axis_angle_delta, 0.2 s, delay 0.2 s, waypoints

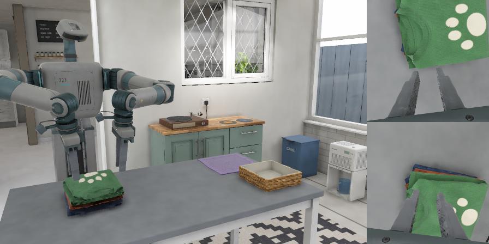R 677 -106 144, -15 7 -99, -99 -2 15, 34. L 675 62 145, -15 -6 -99, -99 1 15, 34. Base. Camera 1736 -236 517, -86 47 -19, 48 88 -1

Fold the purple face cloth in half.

right position: -6.8 0.5 -0.2; rotation: -0.41 -0.91 -0.04 8.6
left position: -6.6 4.3 -0.2; rotation: 0.37 -0.93 0.05 8.4
base: 0.0 0.0 0.0
